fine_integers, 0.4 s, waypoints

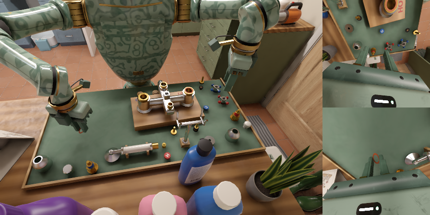R 540 -223 959, 0 0 -100, 35 94 0, 17. L 518 285 1082, -1 0 -100, -91 41 0, 44. Base. Camera 892 -19 1440, -63 13 -76, 17 98 3
53995,-22305,95913,5529,30888,55,1706,51818,28523,108188,16973,-26387,-48,4364,0,0,0

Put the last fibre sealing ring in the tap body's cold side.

49335,-8998,101120,5523,30910,79,1513,51815,28531,108188,16974,-26388,-38,4364,7,1,-1
